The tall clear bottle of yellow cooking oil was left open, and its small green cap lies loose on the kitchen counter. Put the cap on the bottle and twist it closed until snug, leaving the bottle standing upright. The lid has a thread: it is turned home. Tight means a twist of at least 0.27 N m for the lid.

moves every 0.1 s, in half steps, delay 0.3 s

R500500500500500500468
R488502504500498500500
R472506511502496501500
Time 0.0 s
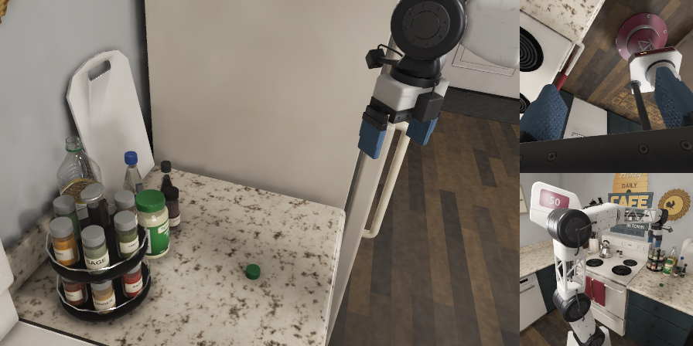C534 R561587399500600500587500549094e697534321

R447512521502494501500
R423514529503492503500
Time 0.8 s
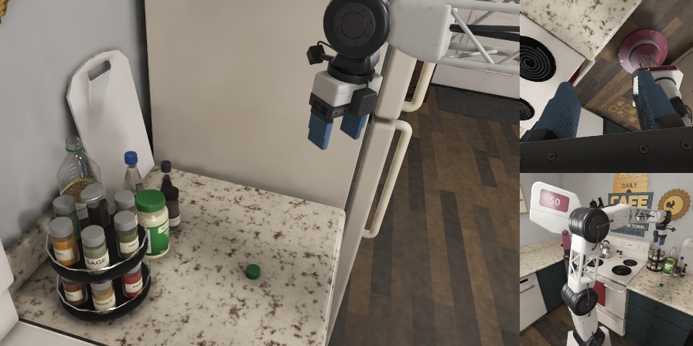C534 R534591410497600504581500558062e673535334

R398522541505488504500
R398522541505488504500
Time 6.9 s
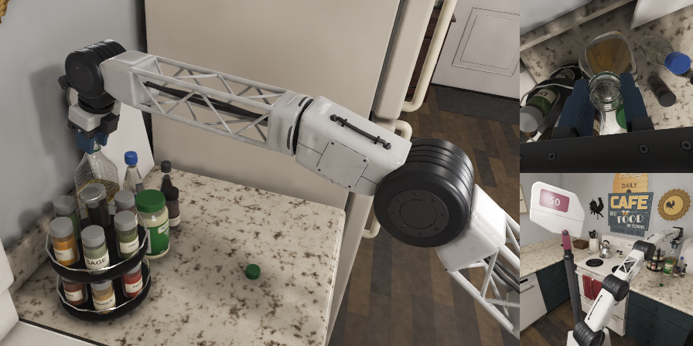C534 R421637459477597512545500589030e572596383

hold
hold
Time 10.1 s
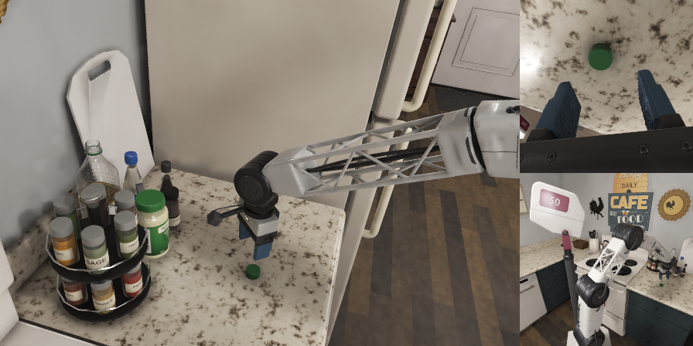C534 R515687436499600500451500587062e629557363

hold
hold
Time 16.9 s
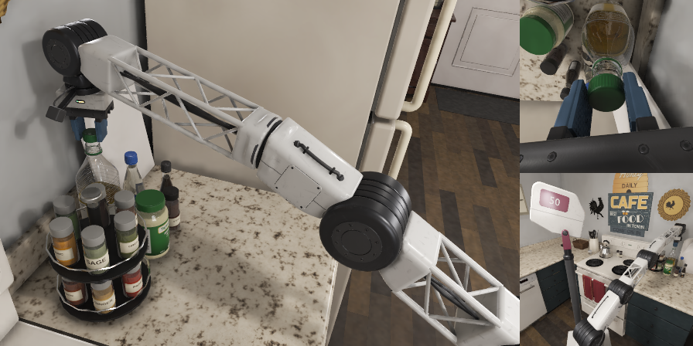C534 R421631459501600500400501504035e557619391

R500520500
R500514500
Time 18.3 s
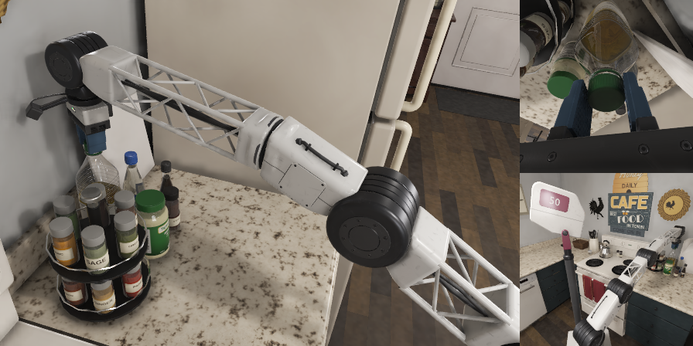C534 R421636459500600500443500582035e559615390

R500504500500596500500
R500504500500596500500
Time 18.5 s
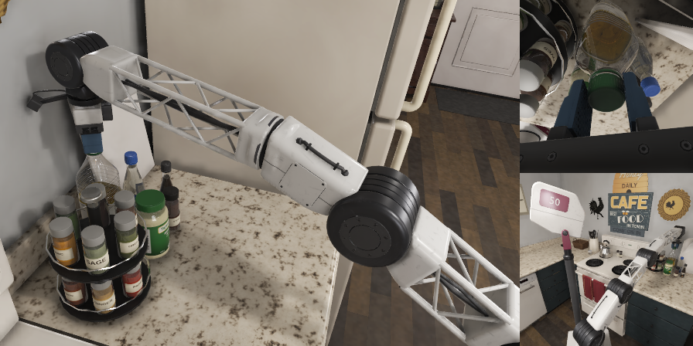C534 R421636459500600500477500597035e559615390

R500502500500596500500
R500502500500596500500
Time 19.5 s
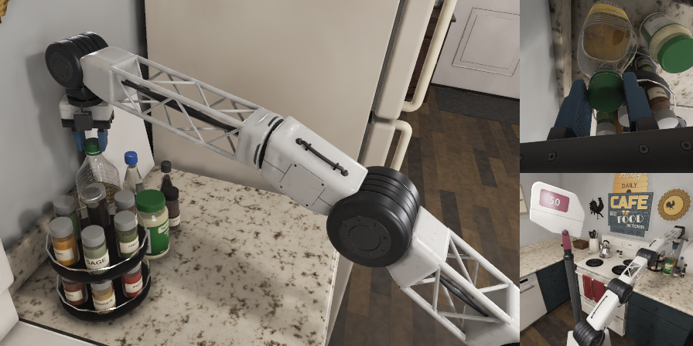C534 R421637459500600500600500490035e559615390

hold
R500500500500474500500
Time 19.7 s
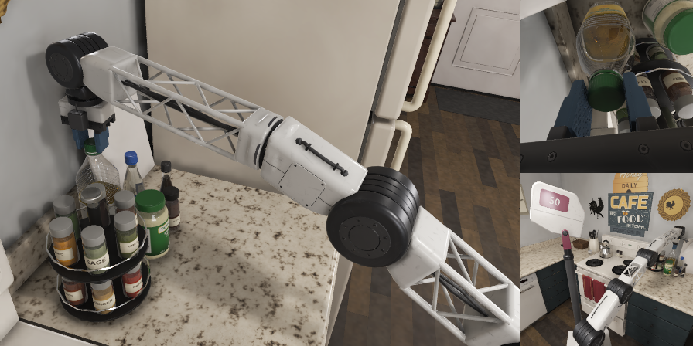C534 R421637459500600500597500477042e559615390

R500500500500436500500
R500500500502412501500
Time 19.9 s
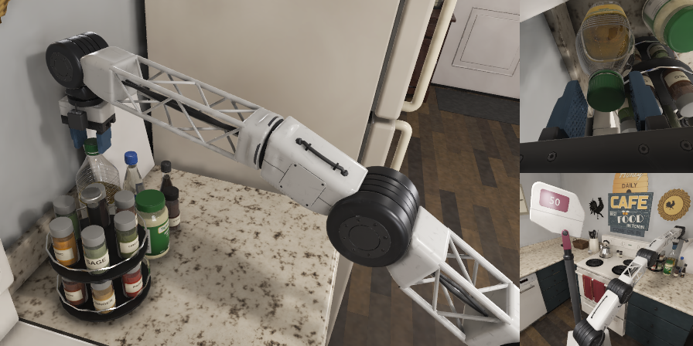C534 R421637459500600500597500476046e559615390

R500500500502404501500
R500500500500404500500
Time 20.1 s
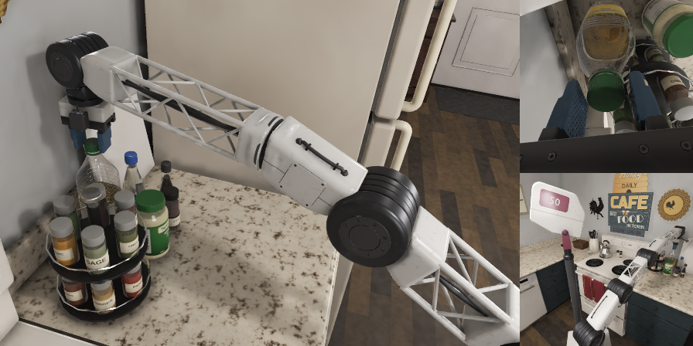C534 R421637459500600500600500490046e559615390

R500500500501404498500
R500500500500404500500
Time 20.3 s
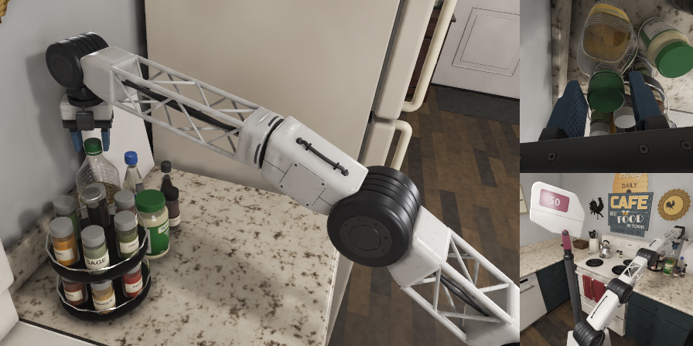C534 R421637459500600500594500534046e559615390

R500500500500404500500
R500500500500404500500
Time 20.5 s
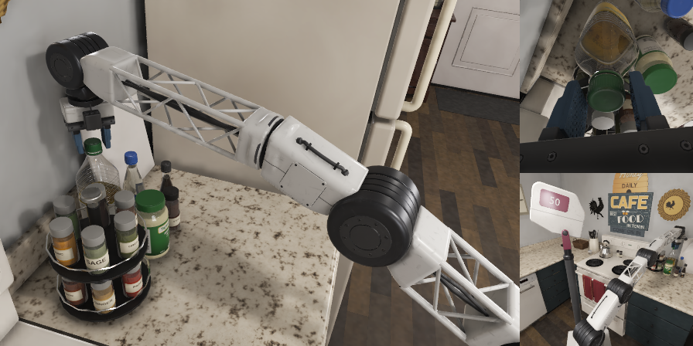C534 R421637459500600500576500565046e559615390

R500500500500422500500
R500500500500460500500
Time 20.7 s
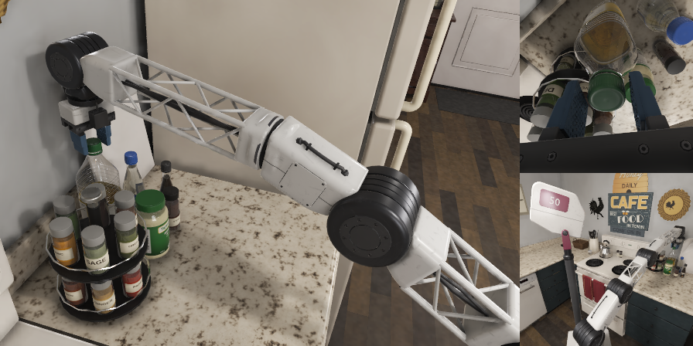C534 R421637459500600500548500588046e559615390

hold
hold
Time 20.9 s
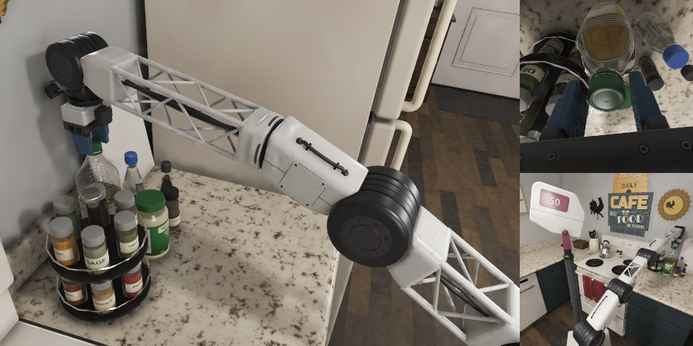C534 R421637459500600500524500597046e559615390

R500500500500502500460
R500500500500502500460
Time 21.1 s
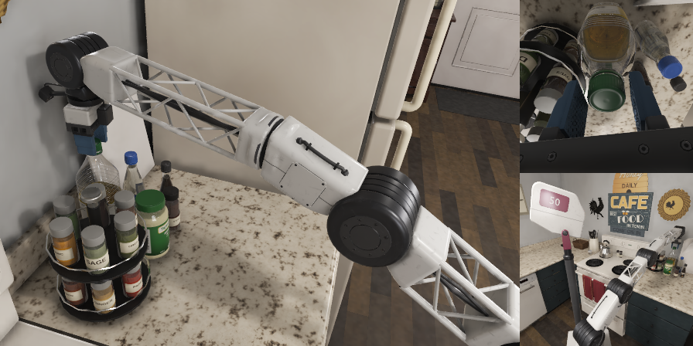C534 R421637459500600500514500599046e559615390

R500500500500500500460
hold
R500500500500500500490
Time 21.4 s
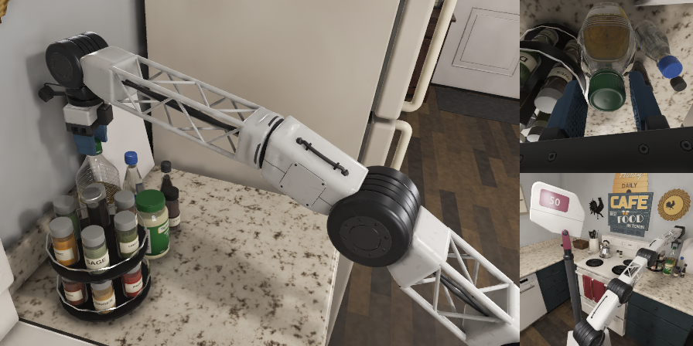C534 R421637459500600500514500599045e559615390

R500500500500500500490
R500500500500518500490
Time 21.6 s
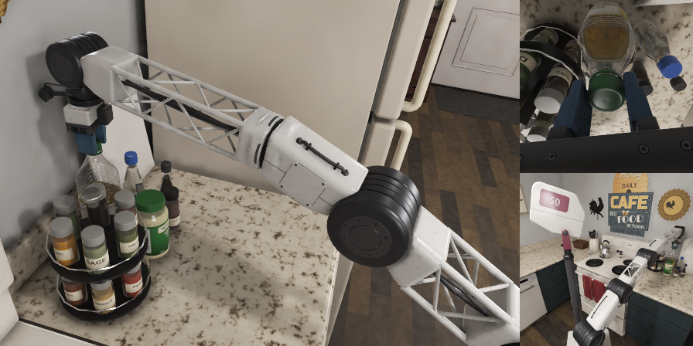C534 R421637459500600500514500599035e559615390

R500500500500556500500
R500504500500578500500
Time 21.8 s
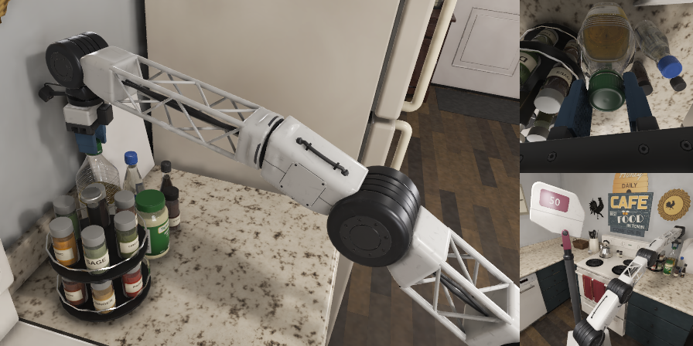C534 R421637459500600500514500599035e559615390

R500512500500568500500
R500522500500548500500
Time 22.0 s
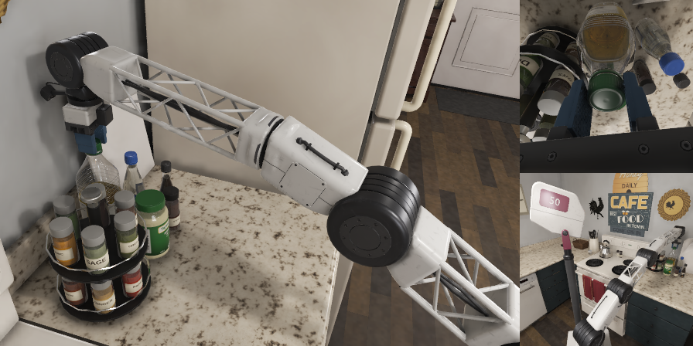C534 R421637459500600500525500597035e559615390

R500532500500540500500
R498538499498546499500
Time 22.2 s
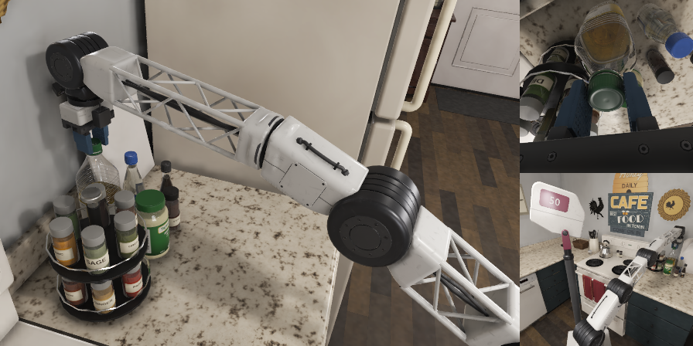C534 R421637459500600500557500582035e559615390

R497540501499566497500
R497540501499586497500
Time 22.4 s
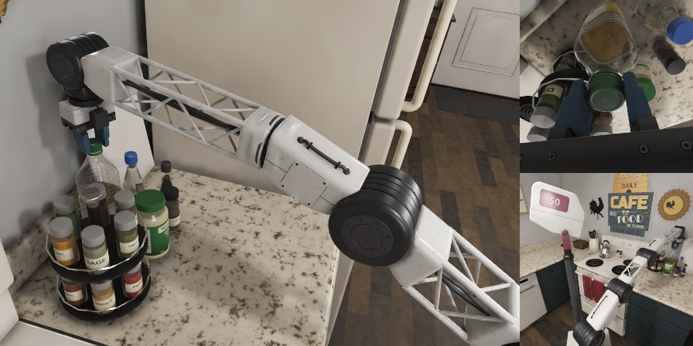C534 R421637459499600500566500575035e559614390

R497540501498592499500
R497540501498588499500
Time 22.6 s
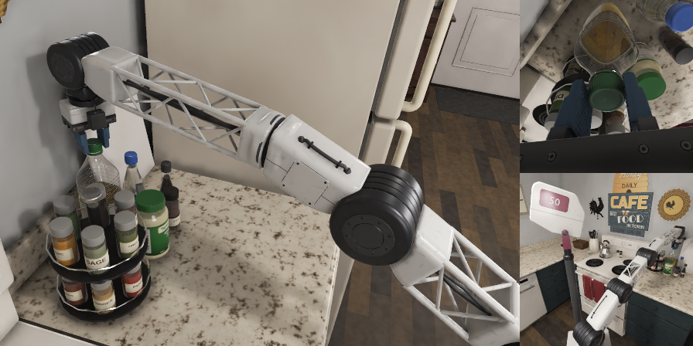C534 R421637459499600501584500554035e559614390

R497540501498578499500
R498540499498566499500
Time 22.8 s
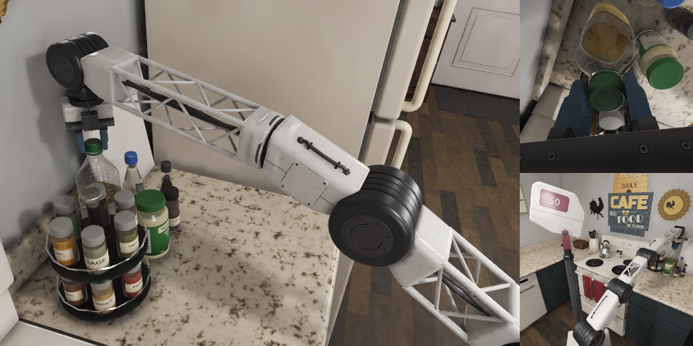C534 R421637459499600501597500523035e559614390

R498540499498542499500
hold
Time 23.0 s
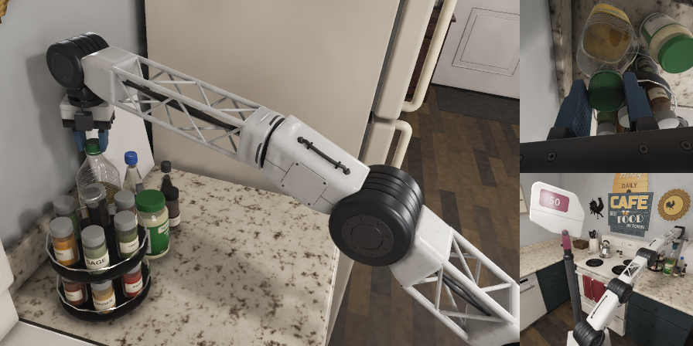C534 R421637459499600501600501494035e559614390

hold
hold
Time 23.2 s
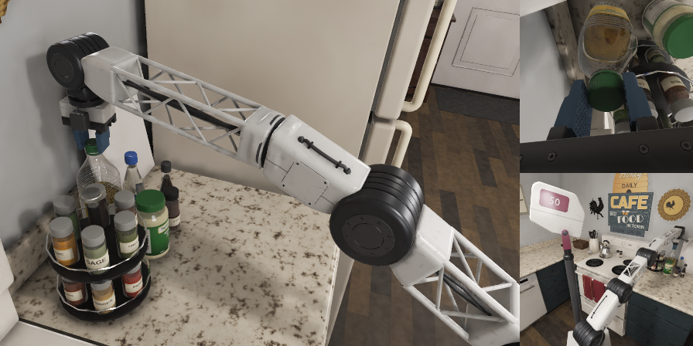C534 R421637459499600500597501477035e560614389

R496520500
R497504501499500497521
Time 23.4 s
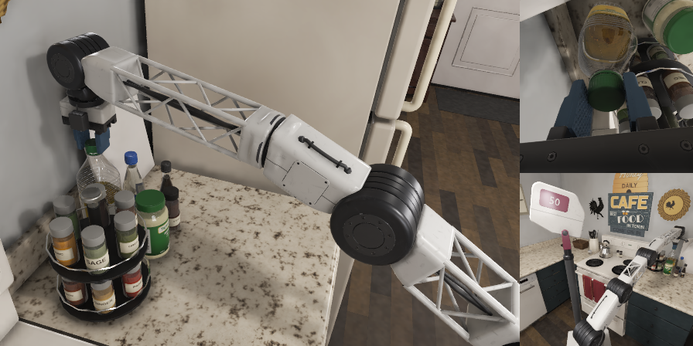C534 R421637459499600500597501477035e560613389

R497500501
hold
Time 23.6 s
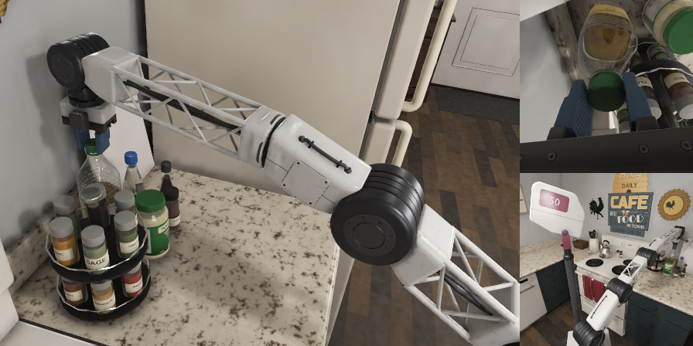C534 R421637459500600500597501476035e559614390

hold
R500498500
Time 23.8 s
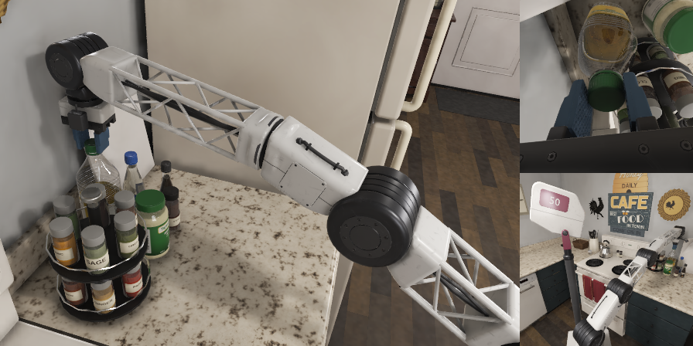C534 R421637459500600500597500477043e559615390

R502486501
R504472500500500500538
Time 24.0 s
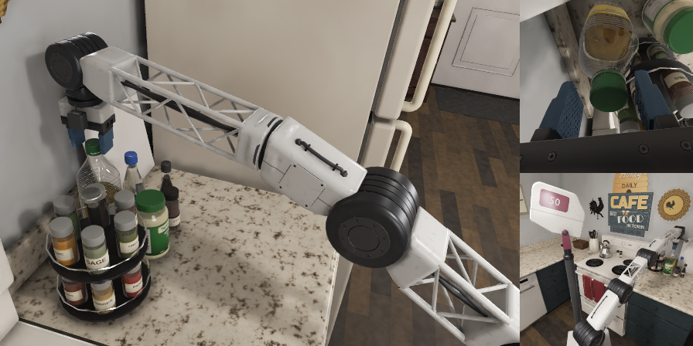C534 R421637459500600500597500477056e558616390

R515450495
R529436491
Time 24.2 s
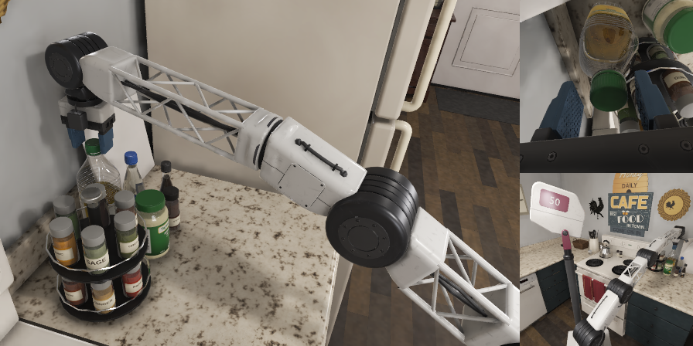C534 R421636459500600500597500477056e558616390

R547434488
R561448484e570388472
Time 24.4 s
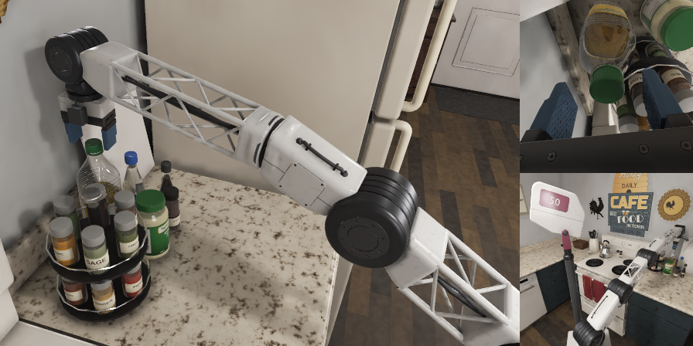C534 R422631458500600500597500477084e559615390

R571458479
R576474479
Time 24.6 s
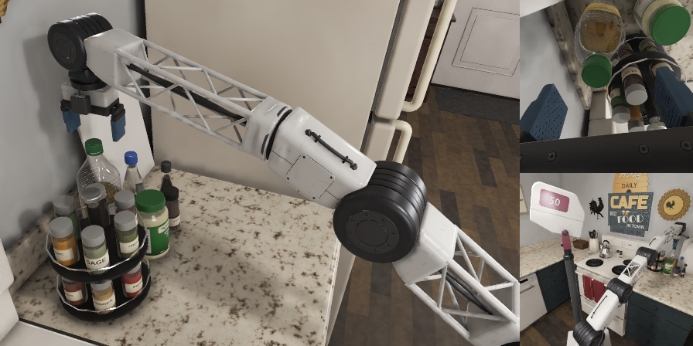C534 R427624457500600500597500477094e564607388

R564480483
R545488489
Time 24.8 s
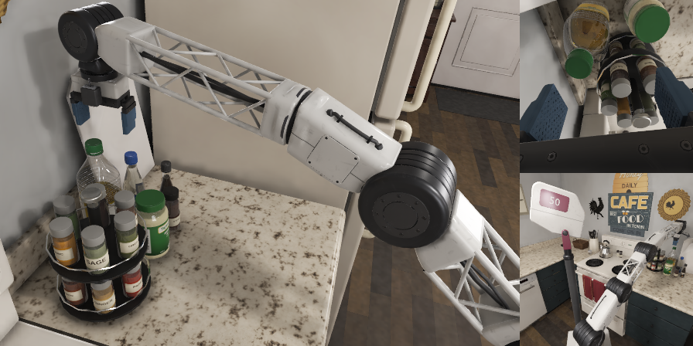C534 R433620456500600500597500477094e568600386

R524498494
R509498499
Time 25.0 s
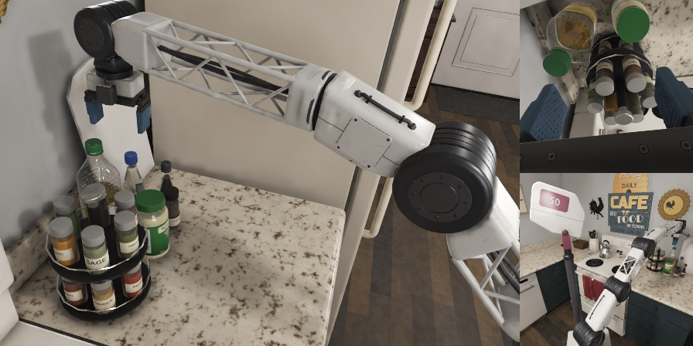C534 R442617453500600500597500477094e580584381

hold
hold
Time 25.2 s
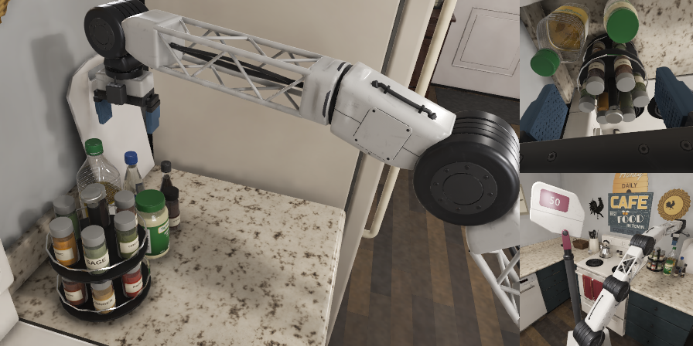C534 R445617452500600500597500477094e583581380

R500500500
hold
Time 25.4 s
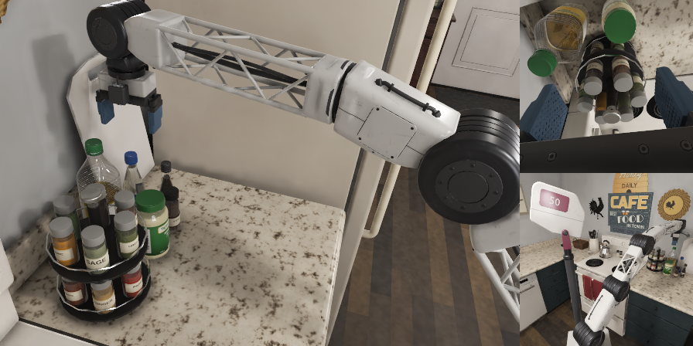C534 R445617452500600500597500477094e583581380

hold
hold
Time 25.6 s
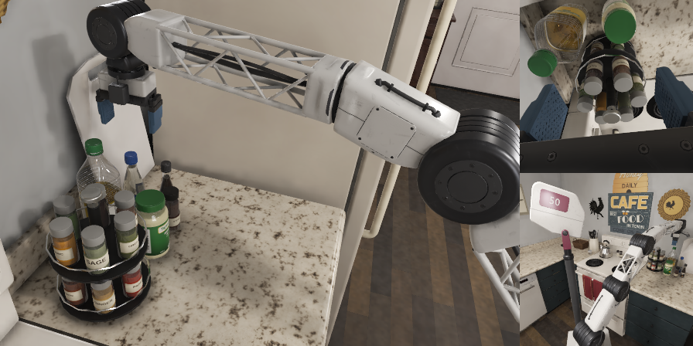C534 R445617452500600500597500477094e583581380

hold
hold
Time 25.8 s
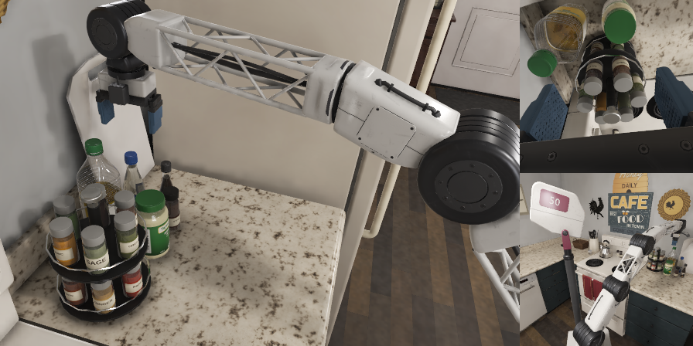C534 R445617452500600500597500477094e583581380

hold
hold
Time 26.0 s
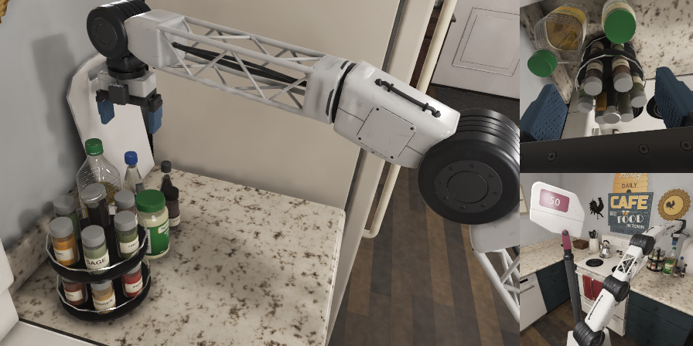C534 R445617452500600500597500477094e583581380

hold
hold
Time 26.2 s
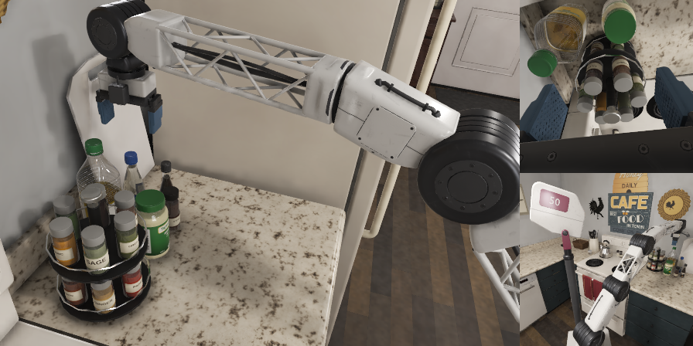C534 R445617452500600500597500477094e583581380

done
